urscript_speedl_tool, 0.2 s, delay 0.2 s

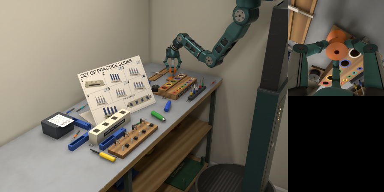R 181 843 2014, 0 100 1, 83 0 -56, 43, tips 0 -29 151, 26 15 152, -26 15 151. Base. Camera 922, -1 46 89, 100 2 0

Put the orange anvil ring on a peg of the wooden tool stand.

speedl(in_tool([0.001, 0.000, 0.025, 0.00, 0.00, 0.00]), a=5)
rq_move(207)
set_thumb([0.000, 0.000, 0.000])
set_index([0.000, 0.000, 0.000])
set_middle([0.000, 0.000, 0.000])
set_base([0.000, 0.000, 0.00])
